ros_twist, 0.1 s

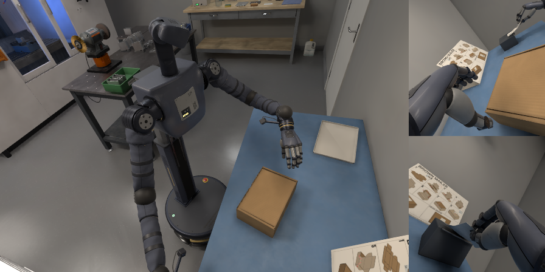R 617 -480 930, 86 19 -47, 46 10 88, 0, tips 15 41 124, 21 52 126, 4 52 125, -13 47 120, -28 49 109. L 564 120 1004, 26 -33 -91, -56 71 -42, 87, tips 15 4 124, 21 -98 126, 4 -98 125, -13 -98 122, -27 -95 107. Base. Camera 748 -549 1783, -53 52 -67, 77 62 -12

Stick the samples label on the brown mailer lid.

right_twist: {linear: {x: -0.010, y: -0.010, z: 0.114}, angular: {x: 0.00, y: 0.00, z: 0.00}}
right_gripper: {position: 0.000}
right_thumb: {thumb_x: 0.000, thumb_y: 0.000, thumb_z: 0.000}
right_index: {index_x: 0.000, index_y: 0.000, index_z: 0.000}
right_middle: {middle_x: 0.000, middle_y: 0.000, middle_z: 0.000}
right_ring: {ring_x: 0.000, ring_y: 0.000, ring_z: 0.000}
right_little: {little_x: 0.000, little_y: 0.000, little_z: 0.000}
left_twist: {linear: {x: 0.000, y: 0.000, z: 0.000}, angular: {x: 0.00, y: 0.00, z: 0.00}}
left_gripper: {position: 0.087}
left_thumb: {thumb_x: 0.000, thumb_y: 0.000, thumb_z: 0.000}
left_index: {index_x: 0.000, index_y: 0.000, index_z: 0.000}
left_middle: {middle_x: 0.000, middle_y: 0.000, middle_z: 0.000}
left_ring: {ring_x: 0.000, ring_y: 0.000, ring_z: 0.000}
left_little: {little_x: 0.000, little_y: 0.000, little_z: 0.000}
cmd_vel: {linear: {x: 0.000, y: 0.000}, angular: {z: 0.00}}
